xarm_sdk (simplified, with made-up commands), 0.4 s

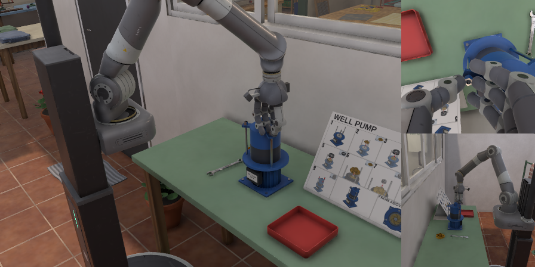R 485 -298 264, 0 0 -100, 15 99 0, 8, tips 0 -16 176, 30 10 176, 0 16 179, -30 10 177. Camera -330 -1245 891, 44 78 -45, 85 -53 -8
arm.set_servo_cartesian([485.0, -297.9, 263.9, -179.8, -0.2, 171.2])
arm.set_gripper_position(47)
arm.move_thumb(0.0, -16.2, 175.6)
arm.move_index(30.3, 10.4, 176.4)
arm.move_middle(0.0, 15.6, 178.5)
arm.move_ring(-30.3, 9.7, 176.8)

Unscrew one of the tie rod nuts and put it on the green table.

arm.set_servo_cartesian([484.9, -296.8, 263.7, -179.8, -0.2, 173.1])
arm.set_gripper_position(0)
arm.move_thumb(0.0, -12.2, 174.7)
arm.move_index(30.3, 10.9, 176.4)
arm.move_middle(0.0, 12.4, 177.7)
arm.move_ring(-30.3, 10.2, 176.7)
